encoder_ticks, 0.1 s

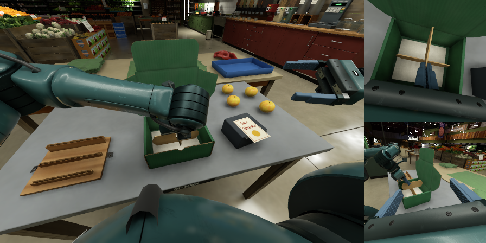R joints -2 52 50 108 -47 86 -59, 348 -376 274, 46 88 -7, 86 -43 29, 110. L joints 102 2 -92 114 -112 97 112, 386 -65 122, 58 0 -82, 1 -100 1, 2. Torso joints 282. Base. Head -13 43. Camera 110 -18 414, 71 -16 -69, -22 -98 0
2020,2634,2616,3282,1508,3029,1381,110,3211,2072,1000,3342,770,3148,3317,2,282,0,0,2048,1903,2540

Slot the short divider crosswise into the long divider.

2020,2634,2616,3282,1508,3029,1381,110,3195,2070,979,3346,748,3138,3328,0,282,0,0,2048,1902,2540
